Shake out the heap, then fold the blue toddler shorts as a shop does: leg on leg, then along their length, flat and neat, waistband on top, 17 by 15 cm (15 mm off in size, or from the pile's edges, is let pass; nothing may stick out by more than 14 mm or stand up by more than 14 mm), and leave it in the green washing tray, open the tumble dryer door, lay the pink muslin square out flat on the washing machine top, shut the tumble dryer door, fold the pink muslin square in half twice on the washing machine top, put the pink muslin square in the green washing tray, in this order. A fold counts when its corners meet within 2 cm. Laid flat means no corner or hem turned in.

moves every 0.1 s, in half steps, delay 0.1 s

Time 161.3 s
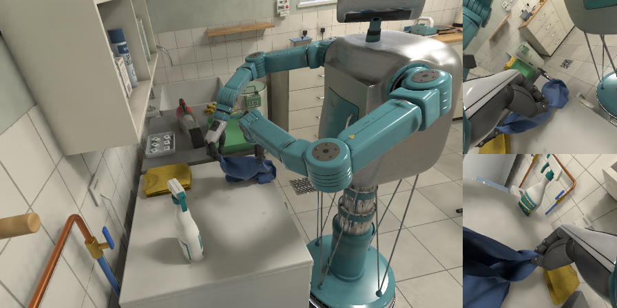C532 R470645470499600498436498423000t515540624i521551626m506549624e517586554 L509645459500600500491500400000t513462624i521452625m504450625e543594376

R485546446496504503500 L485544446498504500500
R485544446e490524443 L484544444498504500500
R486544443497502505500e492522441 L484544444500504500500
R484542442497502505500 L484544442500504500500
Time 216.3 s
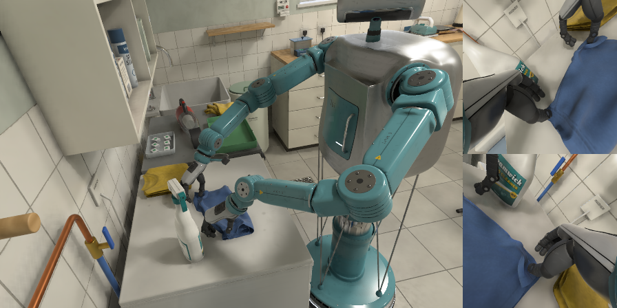C532 R446669450493600495420491441031t515524624i521570625m504569625e518599513 L472669406496599511600503504030t515476625i521430626m504430625e557602362

hold
hold
hold
R500488502500500502500 L500486500496502501500
R502474502 L500470500494504501500
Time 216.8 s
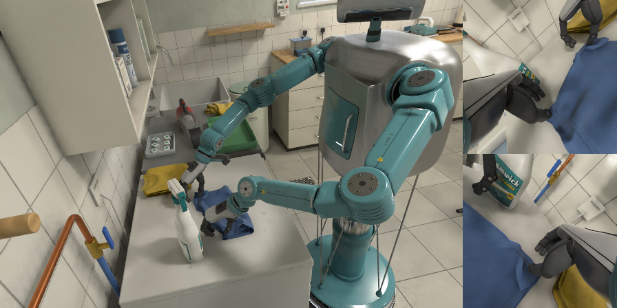C532 R446669450492599494419490442031t515524624i521570625m504569625e518599515 L472668406494599510600506503030t515476625i521430626m504430625e558603361

R505456505499500504500e485470538 L502450502490506503500
R507440505e484462547 L506438503488508504500
R511430509498498502500e482458549 L508430503488512502500
R515430510500494500500 L510430503490516499500
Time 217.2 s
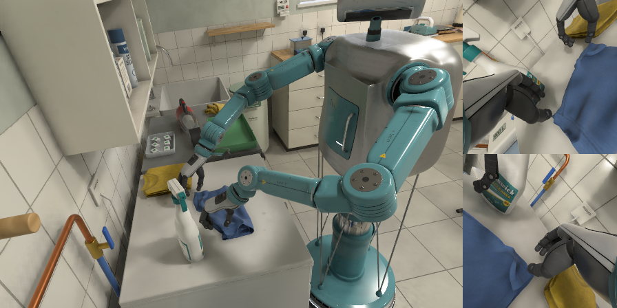C532 R447659451489599493420487442031t515524624i521570625m504569625e515592524 L472657406492600503600508498030t515476625i521430626m504430625e557597358

R519436518503490495500 L517434504494524497500
R526442525505486493500 L525444505497530496500
R537444535507484493500 L535446505499532494500
R544444542507484493500 L542446509499532494500
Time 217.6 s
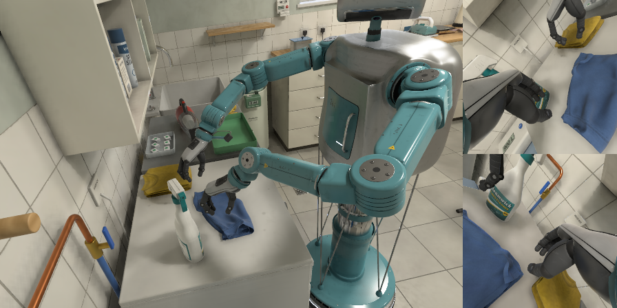C532 R451645455492600495424490435031t515524624i521570625m504569625e513584535 L477645406494600501598506479030t515476625i521430626m504430625e560589353

R549442548505484491500 L546444510499530494500
R551442550505486491500e507458568 L547446508499528494500
R549448548505488493500 L545452506499524494500
R542458541505488495500 L541460507499520494500e516472484
